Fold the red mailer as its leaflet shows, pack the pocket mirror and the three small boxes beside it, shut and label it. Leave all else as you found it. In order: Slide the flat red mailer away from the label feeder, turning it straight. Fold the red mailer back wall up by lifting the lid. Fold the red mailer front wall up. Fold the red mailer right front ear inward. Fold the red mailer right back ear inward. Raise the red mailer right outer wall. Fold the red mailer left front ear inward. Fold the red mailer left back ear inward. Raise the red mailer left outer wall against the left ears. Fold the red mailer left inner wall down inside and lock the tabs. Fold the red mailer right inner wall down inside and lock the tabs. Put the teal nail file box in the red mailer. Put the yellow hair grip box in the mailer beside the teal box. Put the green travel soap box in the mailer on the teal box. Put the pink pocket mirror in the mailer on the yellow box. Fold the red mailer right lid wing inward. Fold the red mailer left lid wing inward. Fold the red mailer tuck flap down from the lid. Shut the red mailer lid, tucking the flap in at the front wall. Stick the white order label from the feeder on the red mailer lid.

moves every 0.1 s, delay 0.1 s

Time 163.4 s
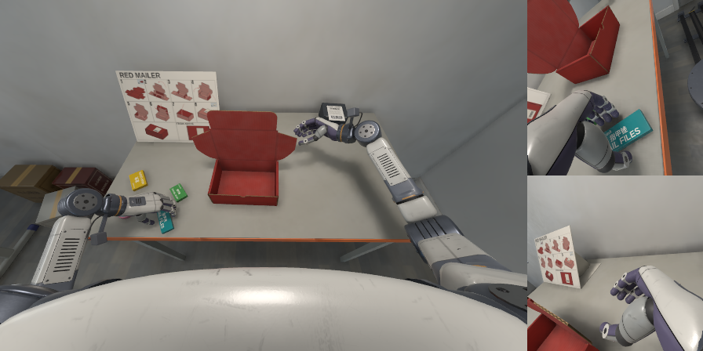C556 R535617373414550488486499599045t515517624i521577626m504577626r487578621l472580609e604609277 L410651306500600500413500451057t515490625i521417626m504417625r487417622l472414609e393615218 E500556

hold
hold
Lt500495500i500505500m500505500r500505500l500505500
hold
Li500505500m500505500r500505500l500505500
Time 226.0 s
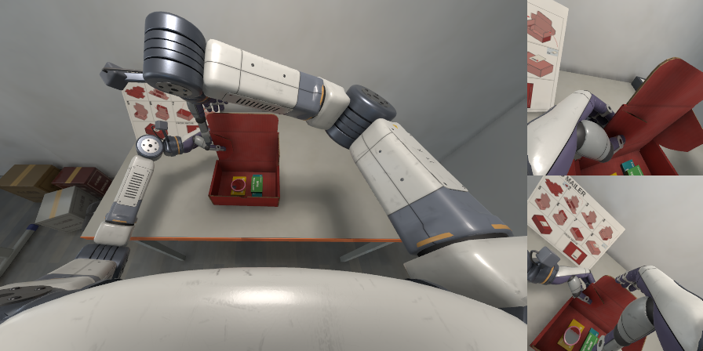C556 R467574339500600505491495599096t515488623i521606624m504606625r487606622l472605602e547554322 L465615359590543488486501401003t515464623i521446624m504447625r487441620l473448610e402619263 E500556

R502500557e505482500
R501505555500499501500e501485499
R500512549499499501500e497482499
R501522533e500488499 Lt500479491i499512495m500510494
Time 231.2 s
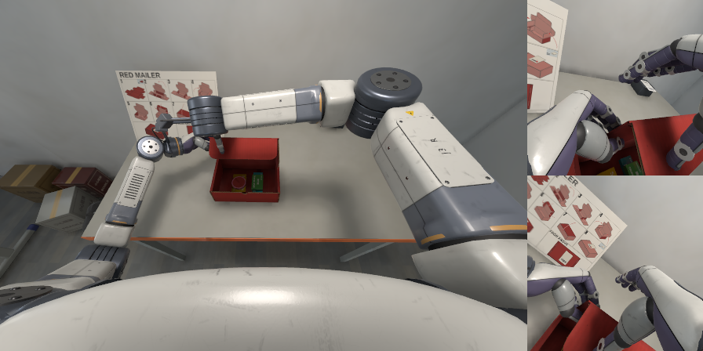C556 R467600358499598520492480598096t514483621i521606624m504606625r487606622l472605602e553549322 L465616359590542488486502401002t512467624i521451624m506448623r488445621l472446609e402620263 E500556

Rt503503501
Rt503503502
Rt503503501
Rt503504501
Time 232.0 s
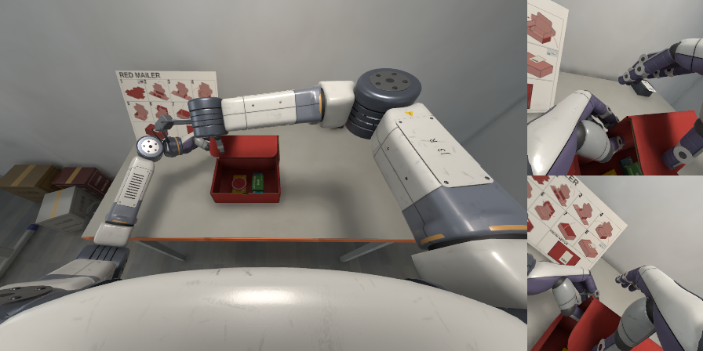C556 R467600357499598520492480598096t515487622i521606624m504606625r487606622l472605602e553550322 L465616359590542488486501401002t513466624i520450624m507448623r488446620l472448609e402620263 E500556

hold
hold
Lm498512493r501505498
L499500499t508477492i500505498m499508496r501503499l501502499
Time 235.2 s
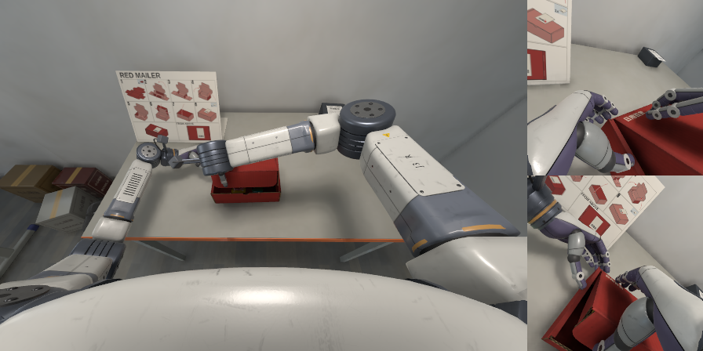C556 R467625340500600503489497599096t514489622i521606624m504606625r487606622l472605602e552563321 L453637356582549471473489404066t516494625i521412626m504413625r488412622l473411609e400617266 E500556

Lt496498499
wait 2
Lt501500500
Lt502501500
Lt503501500
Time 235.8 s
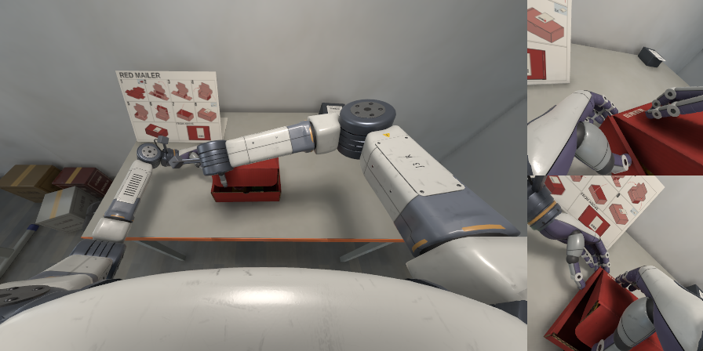C556 R467625340500600503489497599096t515489622i521606624m504606625r487606622l472605602e552563321 L453638356582550471473489404065t512492624i521412626m504412625r488412622l473411609e400617265 E500556

Li500501499
Lt503501500
Rt501504501 Lt503501501i499502500
Lt503501501
hold
Lt502500500
Li500502500r500504500l500503500
Lt501495500i500504500m500502500r500506500l500505500
Lt500491500i500506500m500503500
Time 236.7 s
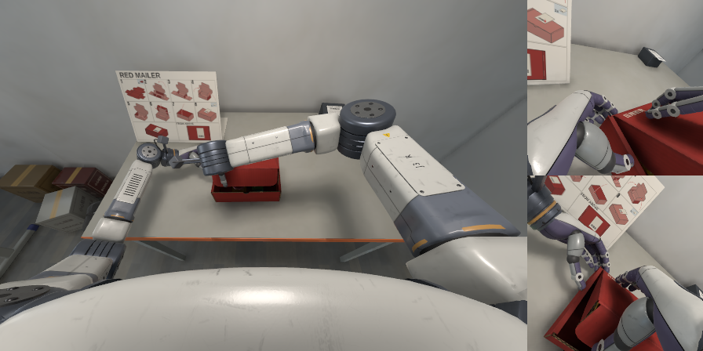C556 R467625340500600503489497599096t515489622i521606624m504606625r487606622l472605602e552563321 L453638356582550471473489404067t515494625i520412625m504412625r488413622l473412609e400617265 E500556

Lt500492500i500505500m500502500r500501499
Lt500494500m500502500l500502500
L501501499t500496500i500503500
Lt500498500
Lt500499500i500502500m500501500
Rt500504501
Lt501500500
hold
hold
hold
hold
Li500502500
Rt501504501
Lt500501500
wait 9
R500504501502499500500
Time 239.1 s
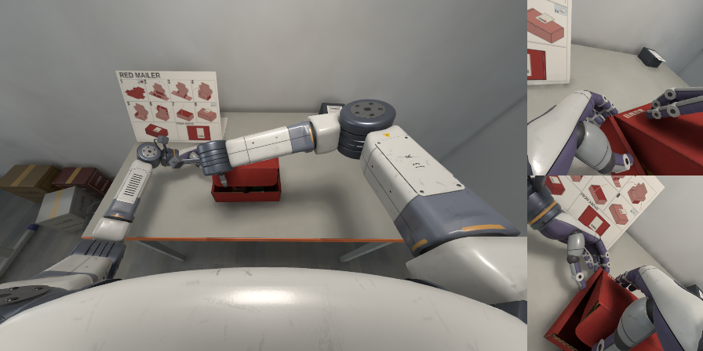C556 R467625340500600503489497599096t515489623i521606624m504606625r487606622l472605602e552563321 L453638356582550471473489404065t515493624i521413625m504413625r488415621l473417609e400617265 E500556

R501508502503498501500
R501512500506499501500
R501513498507500501500
R501513496507500501500
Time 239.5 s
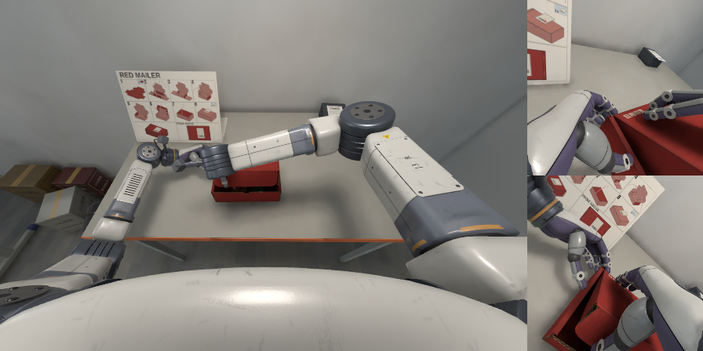C556 R467628341499600507488493599096t516489623i521606624m504606625r487606622l472605602e552565321 L453638356582550471473489404065t515493624i521413625m504413625r488415621l473417609e400617265 E500556

R501511497506500501500
R500507499t499503501 Lm500501500
hold
R500502501
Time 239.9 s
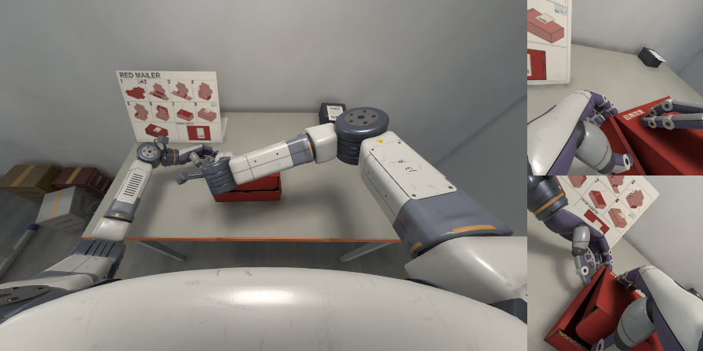C556 R467631339498599514488485598096t516489623i521606624m504607625r487606622l472605602e552567321 L453638356582550471473489404065t515493624i521413625m504413625r488415621l473417609e400617265 E500556

hold
Rt500504501
hold
hold
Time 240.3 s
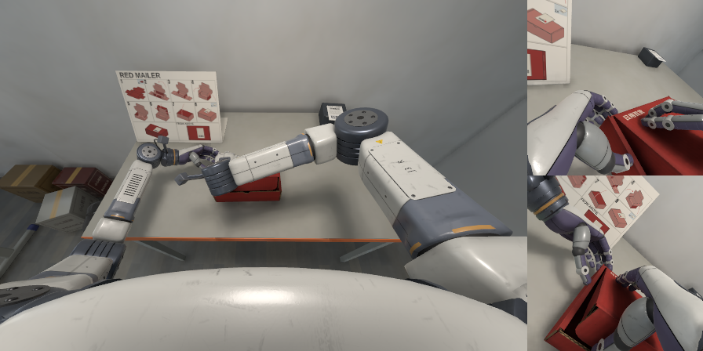C556 R467631339498599515488485598096t515489623i521606624m504607625r487606622l472605602e552568321 L453638356582550471473489404065t515493624i521413625m504413625r488415621l473417609e400617265 E500556

hold
Rm501499500
hold
Rt499503500
hold
Ri501499500
hold
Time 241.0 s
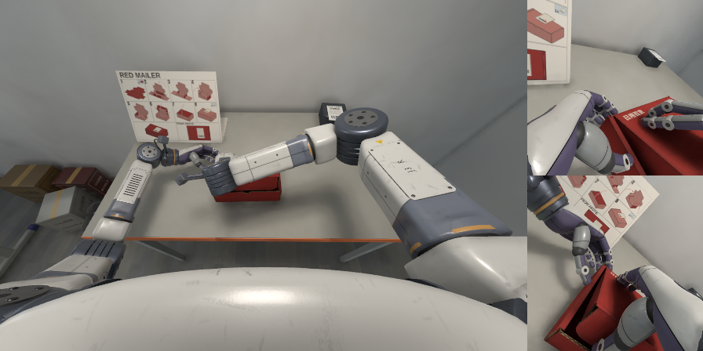C556 R467632339498599515488485598096t515490623i521606624m504607625r487606622l472605602e552568321 L453638356582550471473489404065t515493624i521413625m504413625r488415621l473417609e400617265 E500556

Rm500499501
hold
hold
Ri500499501
hold
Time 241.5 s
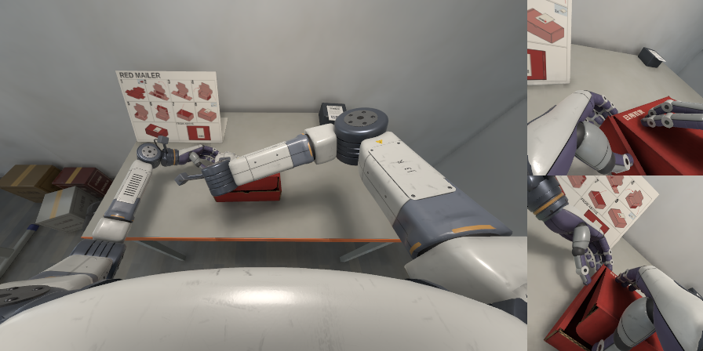C556 R467631339498599515488485598096t515490622i522606624m504607626r487606622l472605602e552568321 L453638356582550471473489404065t515493624i521413625m504413625r488415621l473417609e400617265 E500556

Rm499498500
Ri499499500
hold
hold
Rm500499500
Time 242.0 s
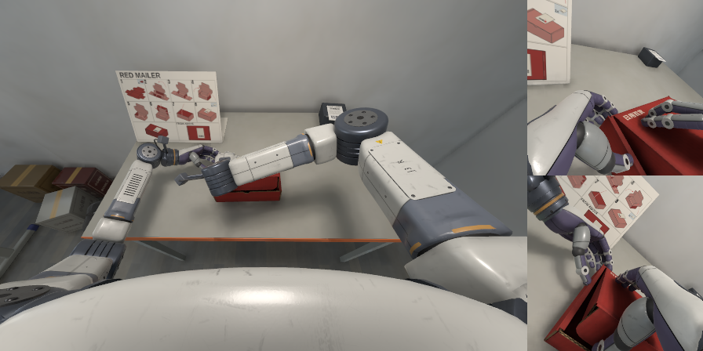C556 R467631339498599515488485598096t515490622i521606624m504606625r487606622l472605602e552568321 L453638356582550471473489404065t515493624i521413625m504413625r488415621l473417609e400617265 E500556

Ri500499500
Ri500497501
Ri500496501
Rt500502501i500495502
Ri500494502m501499500
Rt500503501i500493502
Ri500493502
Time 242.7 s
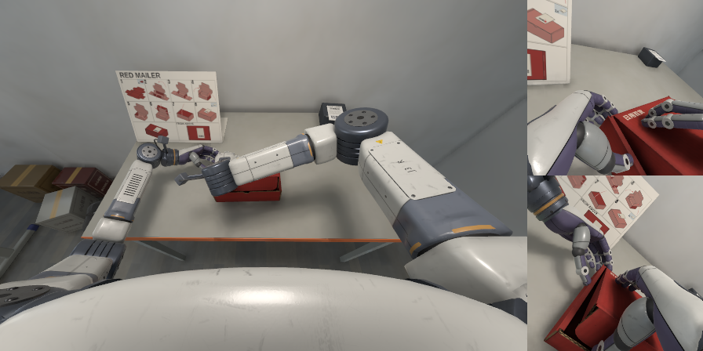C556 R467631339498599515488485598096t515487622i521604625m504606625r487606622l472605602e552568321 L453638356582550471473489404065t515493624i521413625m504413625r488415621l473417609e400617265 E500556

Ri500493502
Rt500504501i500492502
Rt500504501m500501500
Ri500491502
hold
Ri499491502
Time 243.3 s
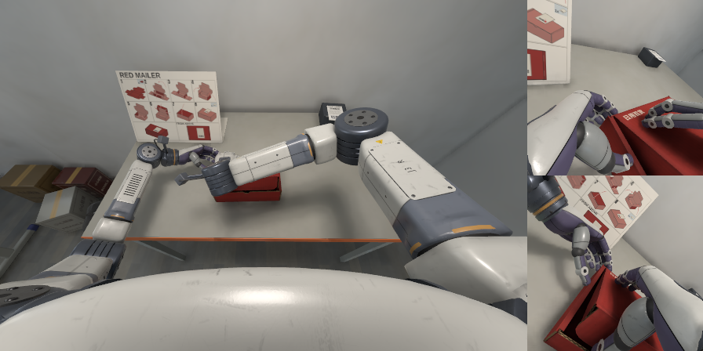C556 R467631340498599515488484598096t515489623i521603625m504607625r487606622l472605602e552568321 L453638356582550471473489404065t515493624i521413625m504413625r488415621l473417609e400617265 E500556

Ri499490502
hold
Ri500489503
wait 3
R500504501498500499500i500490502
R500505501497500499500
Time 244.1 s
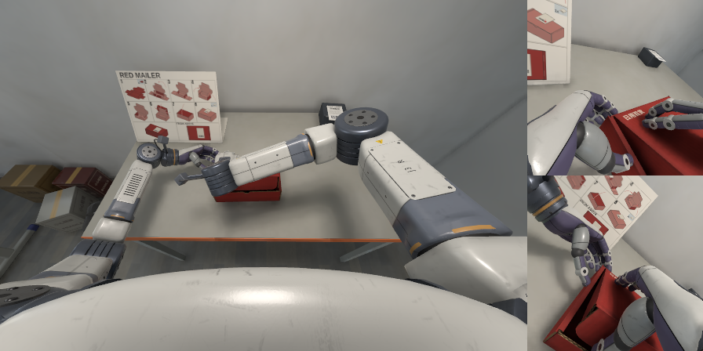C556 R467631340497599516488484598096t515489623i521602626m504607625r487606622l472605602e552567321 L453638356582550471473489404065t515493624i521413625m504413625r488415621l473417609e400617265 E500556

R500505502495500499500i500491502
R500506502494500499500
R501507502494500499500
R501508502494500499500
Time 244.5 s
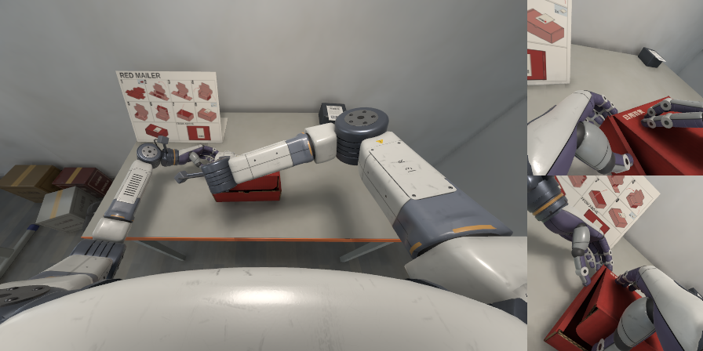C556 R467631340498599513488487598096t515489623i521603625m504607625r487606622l472605602e551567321 L453638356582550471473489404066t515493624i520412625m504413625r487414621l473417609e400617266 E500556

R501509502493500498500i500489502
R501510502i500488502m499499500
Ri500487503
Lr500501500
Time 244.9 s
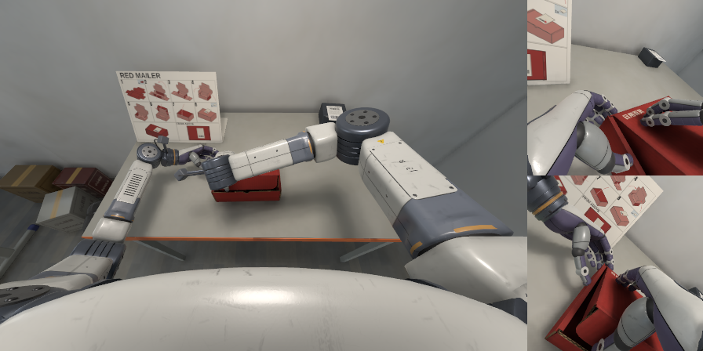C556 R467631340498599511488489599096t515489623i520604624m504608625r487606622l472605602e552568321 L453638356582550472473489404066t515493624i520412625m504412625r487414621l473417609e400617266 E500556

R501510502494500499500i501486504m500498501
Ri501487504
Ri501487503
Rm500497501
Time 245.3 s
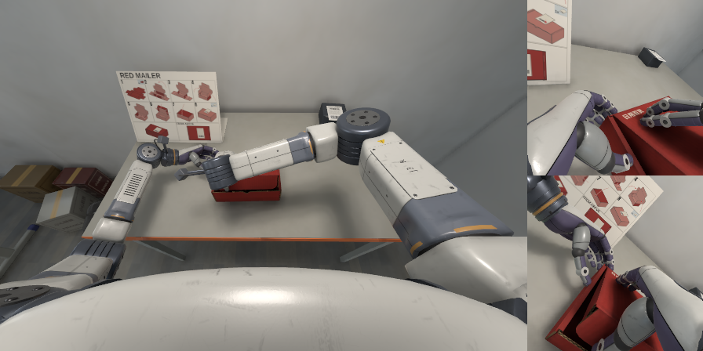C556 R467631340497599511487489599096t515489623i520605625m504607625r487606622l472605602e552568321 L453638356582550472473489404067t514493624i520411625m504412625r487414621l473417609e400617266 E500556

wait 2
Ri502489502
Ri502490502
hold
Ri502491502
hold
Ri502492502m500498500
hold
Ri502493502
hold
Ri502494502
hold
Rt499503500
Ri503494502m501497500
Rt499503501
Rt499503501
